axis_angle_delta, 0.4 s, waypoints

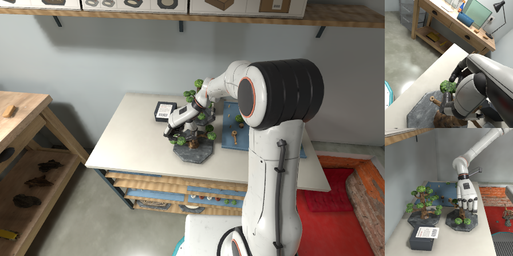R 508 225 124, -12 -1 -99, -8 100 0, 18, tips 24 38 154, 24 95 156, 9 62 100, -14 58 88, -30 56 80. Base. Camera 19 159 786, 65 2 -76, 3 -100 0

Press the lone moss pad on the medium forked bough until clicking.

position: -0.1 -0.1 -1.5; rotation: -0.69 0.16 0.71 0.1; gripper: 0.4; thumb: 0.0 0.7 -0.1; index: 0.1 -0.8 -0.2; middle: 0.0 0.0 -0.3; ring: 0.0 0.0 -0.2; little: 0.0 0.1 -0.2
base: 0.0 0.0 0.0
